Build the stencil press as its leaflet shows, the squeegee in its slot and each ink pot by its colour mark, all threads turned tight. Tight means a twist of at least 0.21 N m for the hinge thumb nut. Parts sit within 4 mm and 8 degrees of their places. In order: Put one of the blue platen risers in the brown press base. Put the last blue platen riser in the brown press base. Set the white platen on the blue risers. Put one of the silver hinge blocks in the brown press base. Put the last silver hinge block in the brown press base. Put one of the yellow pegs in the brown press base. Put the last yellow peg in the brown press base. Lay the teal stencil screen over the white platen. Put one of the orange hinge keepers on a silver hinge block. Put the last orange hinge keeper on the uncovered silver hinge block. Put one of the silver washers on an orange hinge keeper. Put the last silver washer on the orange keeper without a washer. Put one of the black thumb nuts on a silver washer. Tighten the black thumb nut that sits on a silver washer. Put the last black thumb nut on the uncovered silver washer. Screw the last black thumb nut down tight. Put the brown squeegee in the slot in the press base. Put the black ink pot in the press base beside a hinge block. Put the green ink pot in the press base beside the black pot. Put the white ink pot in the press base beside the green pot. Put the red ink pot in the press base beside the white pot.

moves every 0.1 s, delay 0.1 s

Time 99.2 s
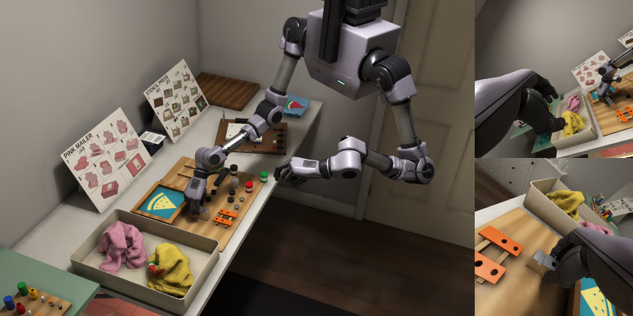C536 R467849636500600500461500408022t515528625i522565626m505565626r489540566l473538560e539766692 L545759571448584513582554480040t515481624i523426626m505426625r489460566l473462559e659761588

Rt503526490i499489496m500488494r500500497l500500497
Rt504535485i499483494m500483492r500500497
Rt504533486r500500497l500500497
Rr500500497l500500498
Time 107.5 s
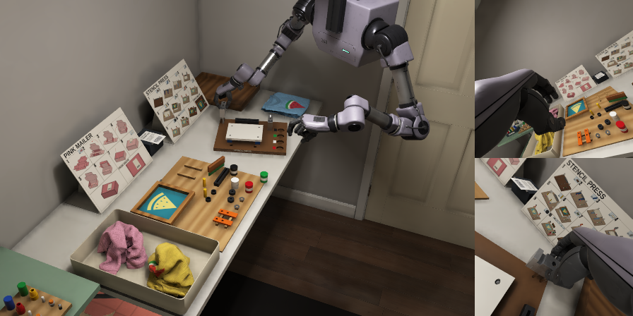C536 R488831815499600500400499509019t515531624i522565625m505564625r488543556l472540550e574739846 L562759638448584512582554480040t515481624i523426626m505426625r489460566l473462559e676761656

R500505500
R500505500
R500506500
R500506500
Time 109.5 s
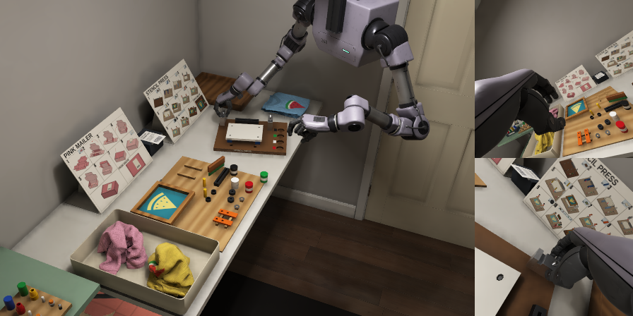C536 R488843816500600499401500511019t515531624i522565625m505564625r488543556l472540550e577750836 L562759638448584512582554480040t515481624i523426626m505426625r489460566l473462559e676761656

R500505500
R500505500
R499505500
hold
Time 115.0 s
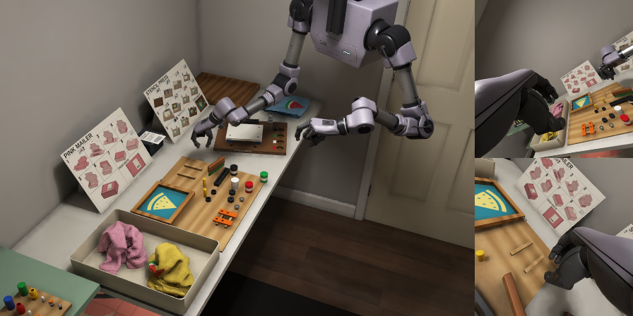C536 R467827717500600500400500504025t515527624i522567625m505567625r489540566l473538560e559770760 L570759629447584507584554489040t515481624i523426626m505426625r489460566l473462559e682760657

B514507553
B510505538
B505502518
hold
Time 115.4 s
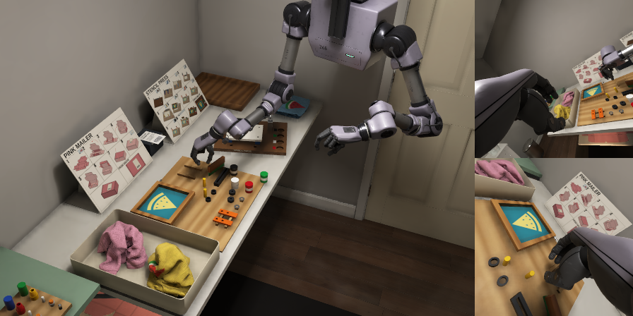C536 R469827687500600500401500489025t515527624i522567625m505567625r489540566l473538560e554770744 L585759616446584499584554501040t515481624i523426626m505426625r489460566l473462559e691760661

hold
hold
hold
R500509500
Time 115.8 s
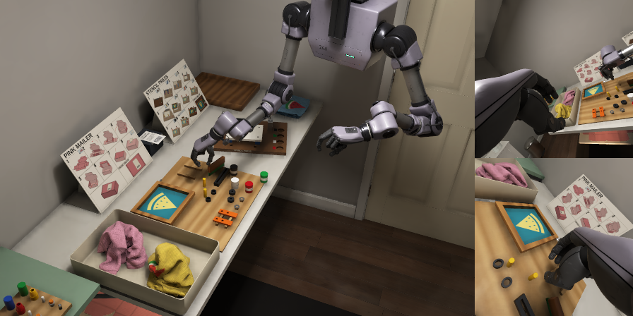C536 R469828686500600500401500489025t515527624i522567625m505567625r489540566l473538560e554770744 L585759616446584499584554502040t515481624i523426626m505426625r489460566l473462559e691761662

R500519500
R501528499
R501531499
R501528499
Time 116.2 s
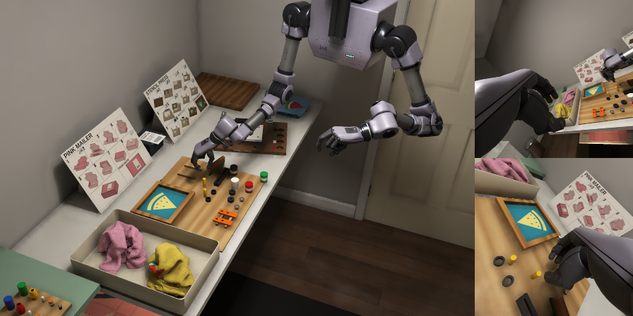C536 R469834686500600500401500489025t515527624i522567625m505567625r489540566l473538560e553770743 L585759616446584499584554502040t515481624i523426626m505426625r489460566l473462559e691761662

R500522500
R500512499
hold
hold
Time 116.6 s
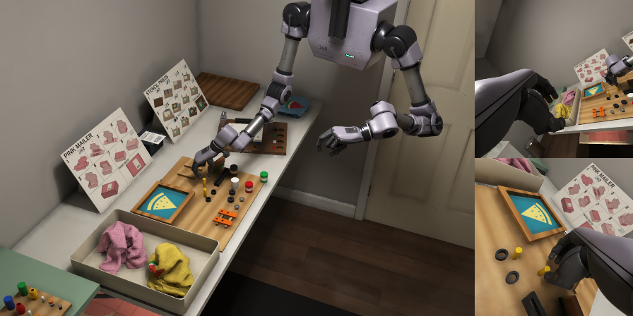C536 R470843686500600500401500489025t515527624i522567625m505567625r489540566l473538560e552770740 L585759616446584499584554502040t515481624i523426626m505426625r489460566l473462559e691761662

hold
R500505501
R500510501
R500512501
R500511500
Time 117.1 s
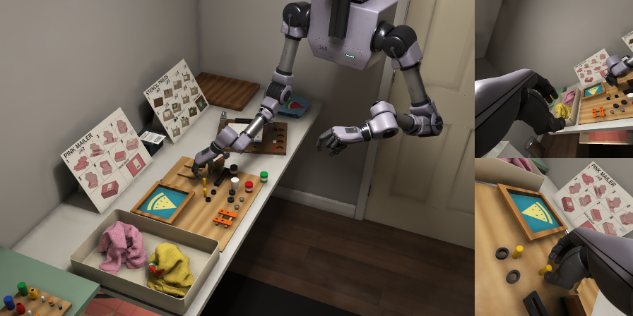C536 R470845686500600500401500489025t515527624i522567625m505567625r489540566l473538560e551769740 L585759616446584499584554502040t515481624i523426626m505426625r489460566l473462559e691761662

R500509500
R500507500
R500504500
hold
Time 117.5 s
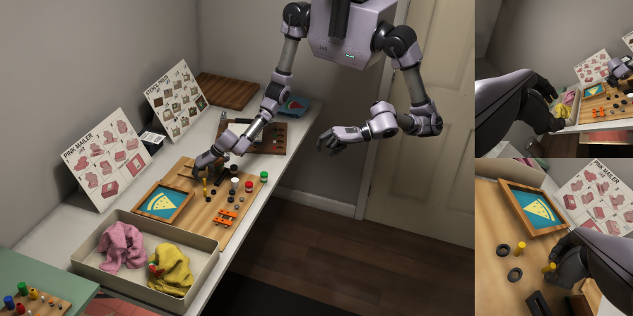C536 R470849686500600500401500489025t515527624i522567625m505567625r489540566l473538560e550769739 L585759616446584499584554502040t515481624i523426626m505426625r489460566l473462559e691761662

hold
R500500500t500501500m500499500
Rt500505500i500496500m500496500
hold
Rm500496500
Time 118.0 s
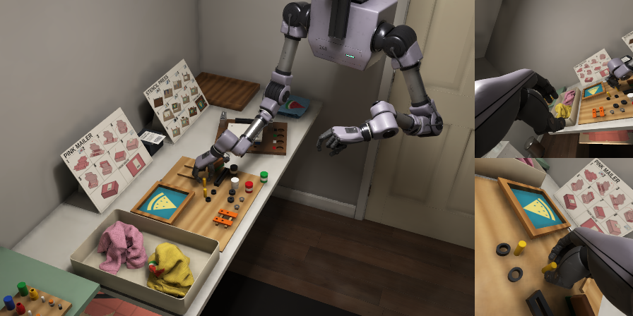C536 R470850686500600500401500489020t515530624i522565625m505564625r489540566l473538560e550769738 L585759616446584499584554502040t515481624i523426626m505426625r489460566l473462559e691761662

Rt500503500i500496500m500496500
Rt500503500m500496500
Rt500503500i500496500m500496500
Rt500503500i500496500m500496500
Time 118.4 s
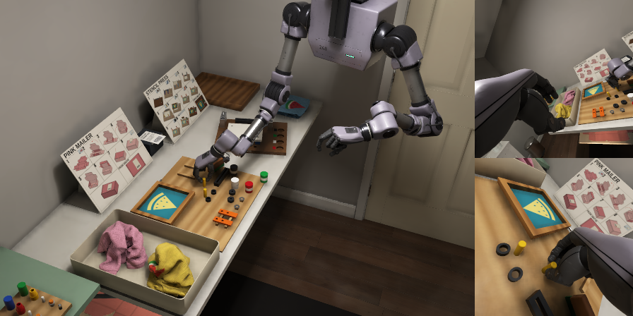C536 R470850686500600500401500489013t515533624i522561625m505560625r489540566l473538560e550769738 L585759616446584499584554502040t515481624i523426626m505426625r489460566l473462559e691761662

Rt500503500i500496500m500495500
Rt500499500i500496500m500501500
Rt500504499i500499500m500499499
Rt501511497i500497499m500496498r500500498l500500498
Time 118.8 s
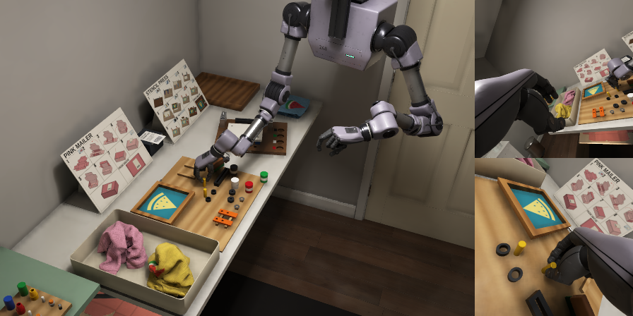C536 R470850686500600500401500489009t515533625i521558626m505558625r489540566l473538560e550769738 L585759616446584499584554502040t515481624i523426626m505426625r489460566l473462559e691761662

Rt502516495i500495498m500493497r500500497
Rt501511496i500495498m500495498r500500497l500500497
Rt501511497i499493498m500494498r500500497
Rr500500497l500500498
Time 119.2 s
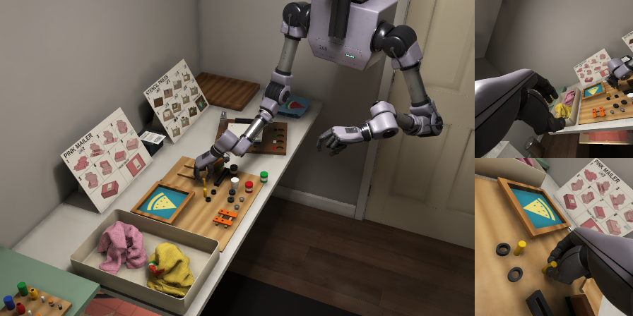C536 R470850686500600500401500489006t515537624i521558625m505557625r489540563l473538557e550769739 L585759616446584499584554502040t515481624i523426626m505426625r489460566l473462559e691761662

Rt501511497r500500497l500500498
hold
Rt501512496m500494497r500501497l500500498
R500499500t501513495i499493497m500493497l500501498
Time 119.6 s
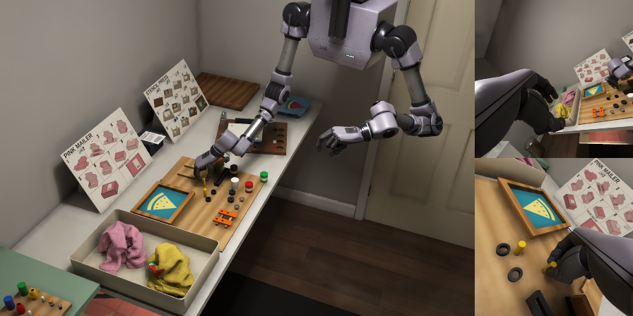C536 R470850686500600500401500489006t515536624i521558626m505557625r489540559l473538555e550769738 L585759616446584499584554502040t515481624i523426626m505426625r489460566l473462559e691761662

R500490500r500501498l500501498
R501478501r500501498l500501498
R505465506t501514496
R511456513t501514495r500501499l500501499
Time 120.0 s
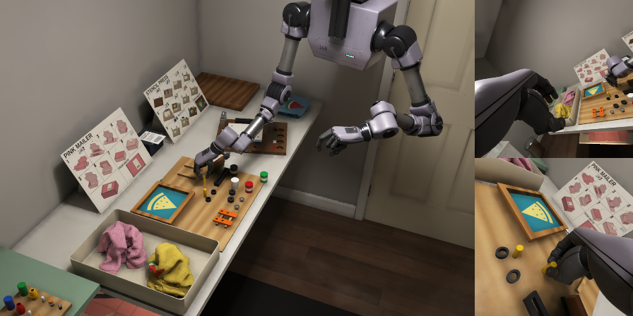C536 R470846686500600500401500489006t515536624i521558625m505556625r488541557l473539553e551769740 L585759616446584499584554502040t515481624i523426626m505426625r489460566l473462559e691761662

R522462528501499500500t501516494i499492497m500492496l500501499
R533472542r500501500
R542487553l500501499
R543496554500499500500
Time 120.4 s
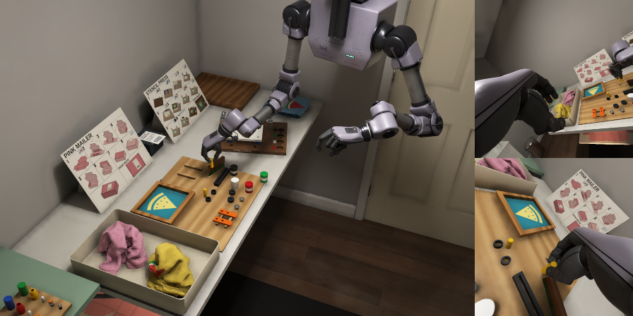C536 R480829699499600500401499488005t515537624i521558625m505556625r488543556l472540551e563772755 L585759616446584499584554502040t515481624i523426626m505426625r489460566l473462559e691760662

R543501554
R544501556
R543501556500499499500
R543501555
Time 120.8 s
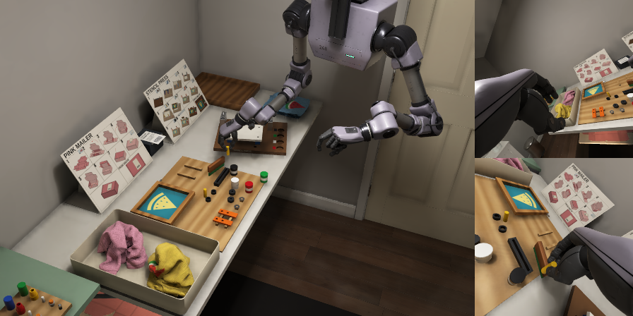C536 R498829722499600500401499487005t515537624i521558625m505556625r488543556l472540551e579769778 L585759616446584499584554502040t515481624i523426626m505426625r489460566l473462559e691760662

R544501555
R544501555500499500500
R543502555
R541506552
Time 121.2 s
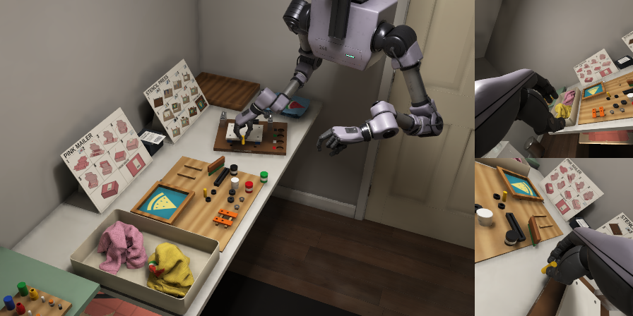C536 R516829744500600500401500485005t515537624i521558625m505556625r488543556l472540551e593756800 L585759616446584499584554502040t515481624i523426626m505426625r489460566l473462559e691760662

R535520542
R525533531500499500500
R513536517
R505530507
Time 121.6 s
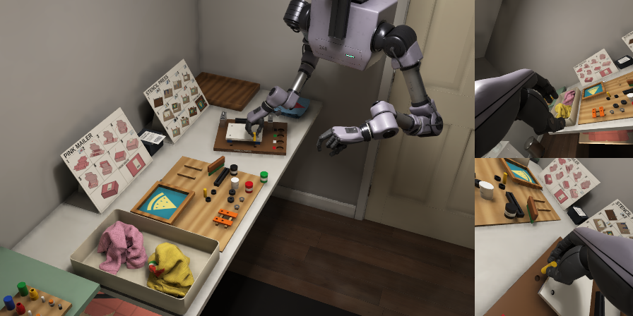C536 R528836759499600500401499485005t515537624i521558625m505556625r488543556l472540551e599744812 L585759616446584499584554502040t515481624i523426626m505426625r489460566l473462559e691761662

R501518500
R501507500500500499500
hold
hold
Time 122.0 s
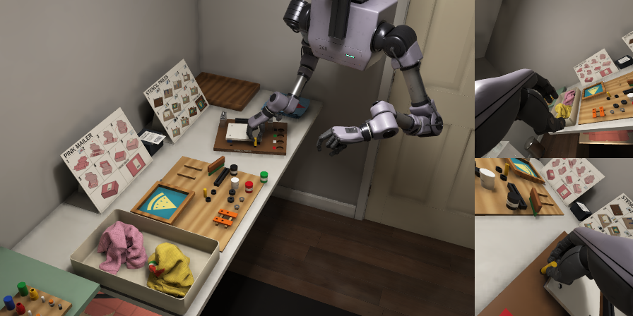C536 R529845761500600500401500484005t515537624i521558625m505556625r488543556l472540551e597746810 L585759616446584499584554502040t515481624i523426626m505426625r489460566l473462559e691761662

hold
R500501500500500503500
R501503500500500505500
R502505500
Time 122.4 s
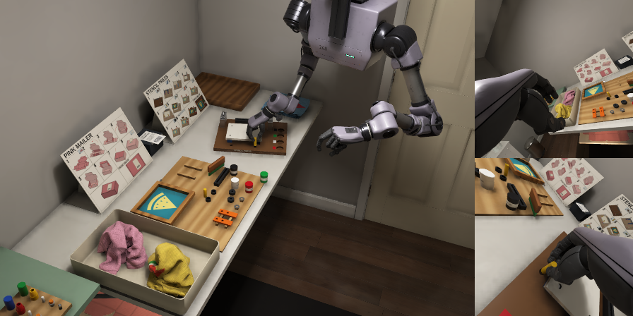C536 R529845761497600500401497484005t515537624i521558625m505556625r488543556l472540551e597746810 L585759616446584499584554502040t515481624i523426626m505426625r489460566l473462559e691761662

R501506500
R500506500
R500506501
R500506500
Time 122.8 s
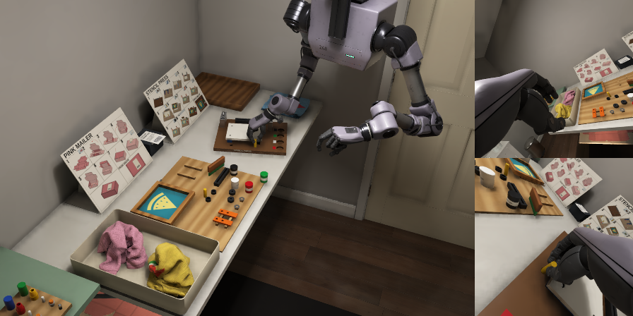C536 R529847761496600500401496484005t515537624i521558625m505556625r488543556l472540551e597747810 L585759616446584499584554502040t515481624i523426626m505426625r489460566l473462559e691761662

R500506500
R500505500
hold
R500501500
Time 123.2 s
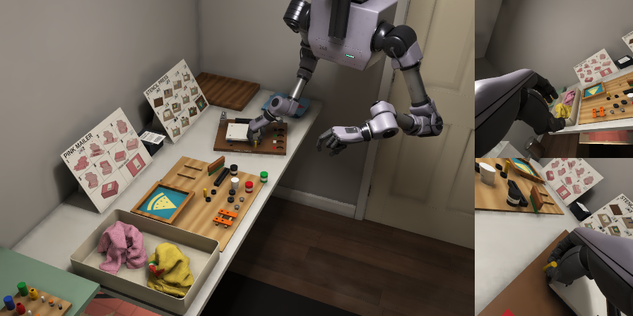C536 R529849761496600500401496484005t515537624i521558625m505556625r488543556l472540551e596748809 L585759616446584499584554502040t515481624i523426626m505426625r489460566l473462559e691761662

hold
hold
Rt501510497i500494498m500495498
Rt500502499i500499499m500499499
Rt500499500i500501500m500501500
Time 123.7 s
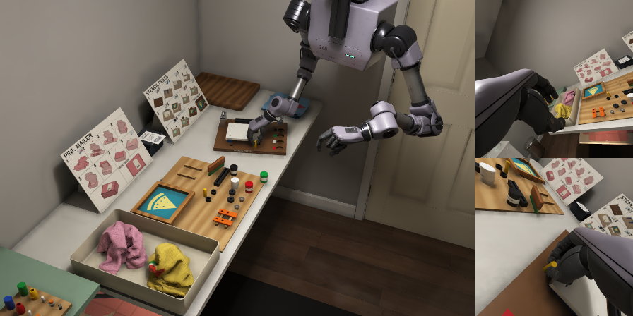C536 R529849761496600500401496484005t515537624i521558625m505556625r488543556l472540551e596748809 L585759616446584499584554502040t515481624i523426626m505426625r489460566l473462559e691761662

hold
Ri500501500m500501500
Rt500499500i500501500m500501500
Rt500496500i500504500m500504500
Rt500493500i501506500m500508500r500498504l500499503
Rt500495500r500499505l501497505
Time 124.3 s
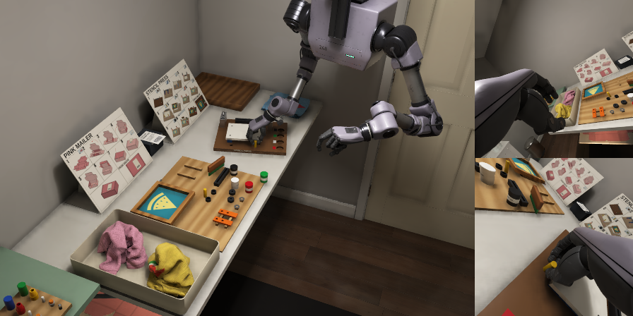C536 R529850761496600500401496484013t515533624i522562625m505560625r488543556l472540551e596748809 L585759616446584499584554502040t515481624i523426626m505426625r489460566l473462559e691761662

Ri500502500m500503500r500499505l501498506
Rr500499505l500499505
Rr500499505l500500504
Rr500499504
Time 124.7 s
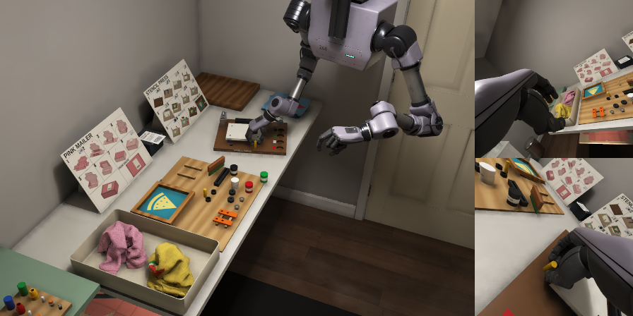C536 R529850761496600500401496484021t515529624i522565625m505565625r489541562l473538557e596748809 L585759616446584499584554502040t515481624i523426626m505426625r489460566l473462559e691761662

hold
hold
R500486500
R499473498t500498500i500502500m500502500
R491467486500496500500
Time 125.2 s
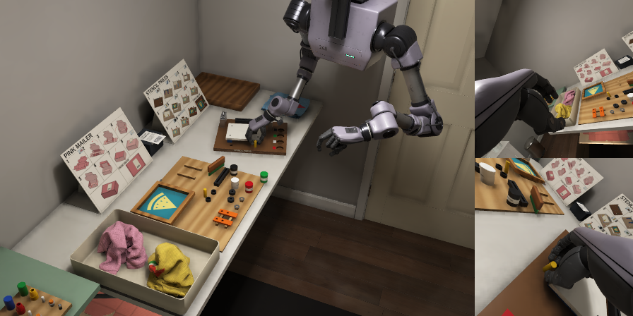C536 R529848761496600500401496484021t515529624i522565625m505565625r489540566l473538559e597747809 L585759616446584499584554502040t515481624i523426626m505426625r489460566l473462559e691761662

R481470470500492500500
R471482454500489500500
R466493444500487500500
R463499440501487500500
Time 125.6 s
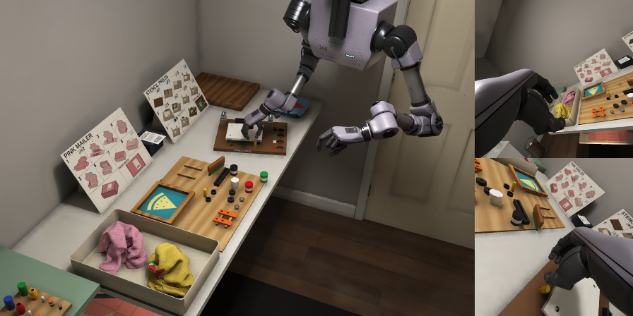C536 R523836751496600499403496475025t515527624i522567625m505567625r489540566l473538559e597749807 L585759616446584499584554502040t515481624i523426626m505426625r489460566l473462559e691761662

R462499439501487499500
R463500440501487499500
R462499441500487499500
R462499440500487500500
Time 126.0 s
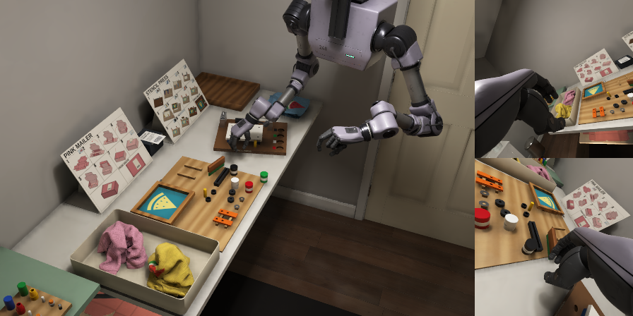C536 R508836726497600499410497458025t515527624i522567625m505567625r489540566l473538559e587763789 L585759616446584498584554502040t515481624i523426626m505426625r489460566l473462559e691761662

R462499440500487500500
R463500440501487500500
R462499440501487499500
R462499439500487499500
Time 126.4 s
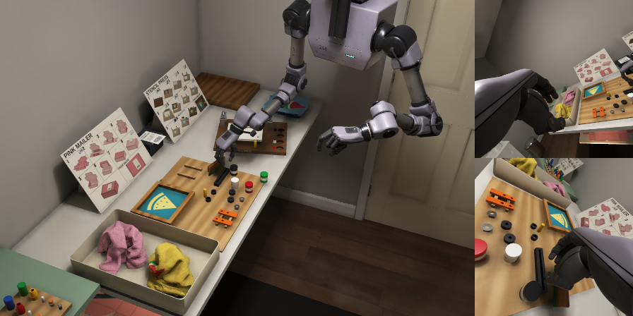C536 R492836701498600499419498442025t515527624i522567625m505567625r489540566l473538559e571771769 L585759616446584498584554502040t515481624i523426626m505426625r489460566l473462559e691761662

R463499442500487500500
R465502445500488500500
R470506453500490500500
R481515470500492500500
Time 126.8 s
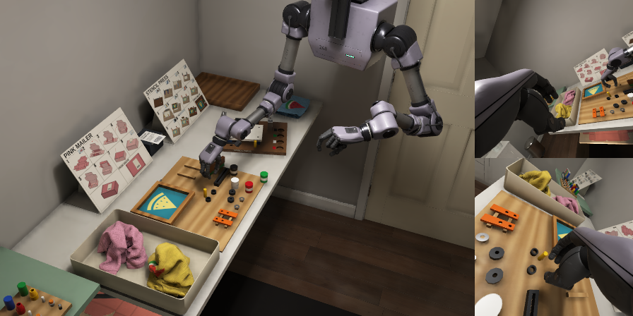C536 R479836679499600500430499429025t515527624i522567625m505567625r489540566l473538559e553771746 L585759616446584498584554502040t515481624i523426626m505426625r489460566l473462559e691761662

R491521485500495500500
R499518497500497500500
hold
hold
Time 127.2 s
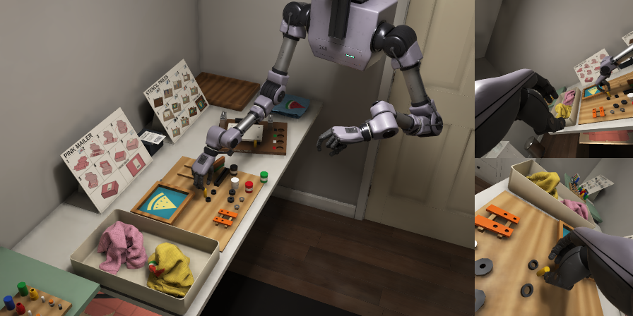C536 R472843668500600500438500422025t515527624i522567625m505567625r489540566l473538559e544766735 L585759616446584498584554502040t515481624i523426626m505426625r489460566l473462559e691761662

hold
hold
R500505501
R499510501
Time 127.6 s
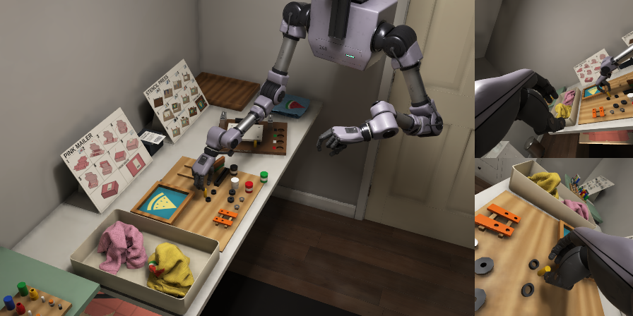C536 R472843668500600500438500422025t515527624i522567625m505567625r489540566l473538559e544767735 L585759616446584499584554502040t515481624i523426626m505426625r489460566l473462559e691761662

R500512501
R500511500
R500510500
R500507500
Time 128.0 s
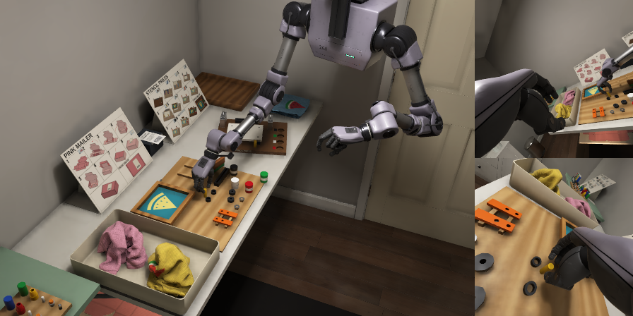C536 R472848668500600500438500422025t515527624i522567625m505567625r489540566l473538559e543766733 L585759616446584499584554502040t515481624i523426626m505426625r489460566l473462559e691761662

R500504500
hold
hold
Rt500501500i500499500m500499500
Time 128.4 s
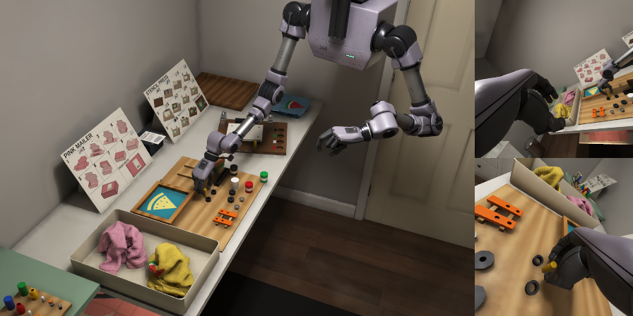C536 R472850668500600500438500422025t515527624i522567625m505567625r489540566l473538559e542765732 L585759616446584499584554502040t515481624i523426626m505426625r489460566l473462559e691761662

R500500500t500505500i500496500m500495500
hold
Ri500495500m500495500
Rt500503500i500495500m500495500
Rt500503500i500495500m500495500
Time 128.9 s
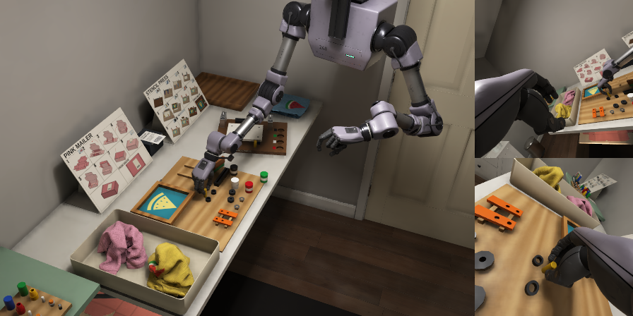C536 R472850668500600500438500422016t515531624i522563625m505562625r489540566l473538559e542765732 L585759616446584499584554502040t515481624i523426626m505426625r489460566l473462559e691761662

Rt500503500i500495500m500495500
Rt500504500i500495500m500495500
Rt500499500i500495500m500495500
Rt500504499i500498499m500499499
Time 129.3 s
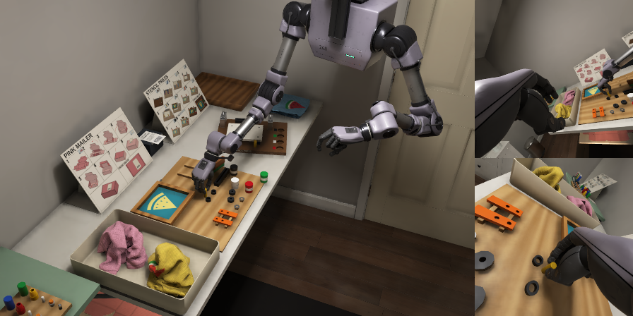C536 R472850668500600500438500422009t515533624i521557626m505556626r489540566l473538559e542765732 L585759616446584499584554502040t515481624i523426626m505426625r489460566l473462559e691761662

Rt501511496i500496498m500497497r500500498l500500498
Rt502519494i500495497m500495496r500500497
Ri499493497m500493496l500500497
Ri499491497r500500497
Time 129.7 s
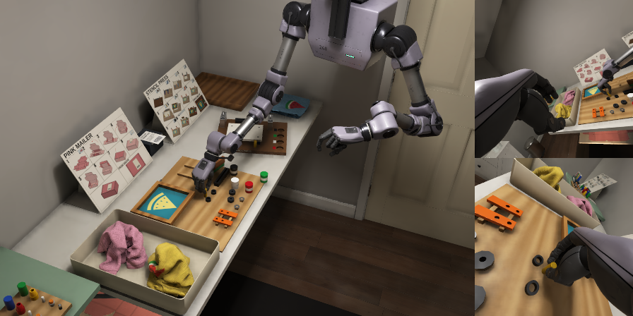C536 R472850668500600500438500422007t515534624i521557625m505556625r489540565l473538558e542765732 L585759616446584499584554502040t515481624i523426626m505426625r489460566l473462559e691761662

Rt502514495m500492497r500500497l500500498
Rl500500498
Rr500500497l500500498
R500498500
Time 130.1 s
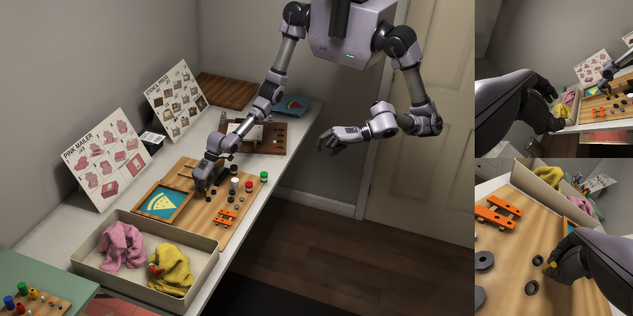C536 R472850668500600500438500422005t515536624i521557625m505555625r489540561l473538555e542765732 L585759616446584499584554502040t515481624i523426626m505426625r489460566l473462559e691761662

R500489500r500501497l500501498
R500477501500501500500
R501462507500505500500
R505455516500508500500r500501499l500501498
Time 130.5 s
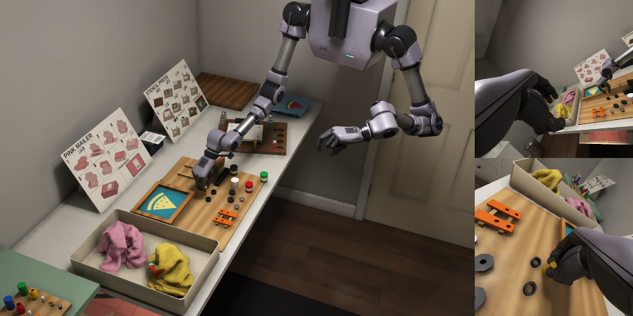C536 R472845668500600500437500422005t515536624i521557625m505555625r488541557l473539553e544766735 L585759616446584499584554502040t515481624i523426626m505426625r489460566l473462559e691761662

R511463536500511500500
R516476554500512500500
R519490567501513499500
R519497569500513499500
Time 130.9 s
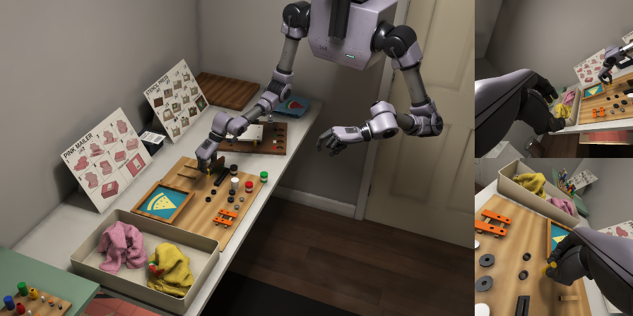C536 R476830681499600500427499432005t515536624i521557625m505555625r488542556l472540551e554771751 L585759616446584499584554502040t515481624i523426626m505426625r489460566l473462559e691760662

R520500570500513500500
R520501569500513500500
R521501570500513500500
R520501571501513499500
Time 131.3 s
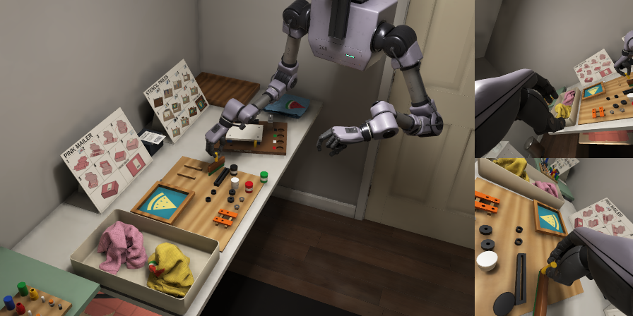C536 R483829706499600500417499444005t515536624i521557625m505555625r488542556l472540551e563769778 L585759616446584499584554502040t515481624i523426626m505426625r489460566l473462559e691760662

R520501570501513499500
R519501568500513500500
R521502570500513500500
R520505567500513500500
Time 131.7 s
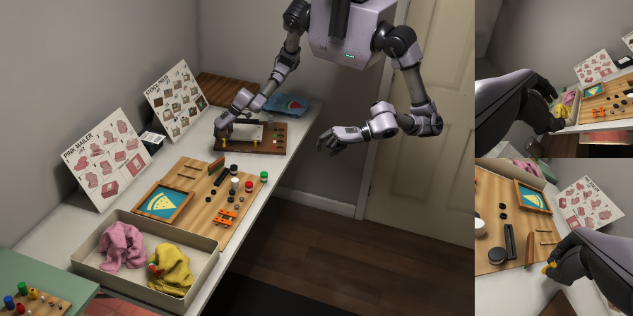C536 R492829738500600500407500463005t515536624i521557625m505555625r488542556l472540551e567757805 L585759616446584499584554502040t515481624i523426626m505426625r489460566l473462559e691760662

R516519555500512500500
R512533542500511500500
R508537523500509500500
R503531510500505500500
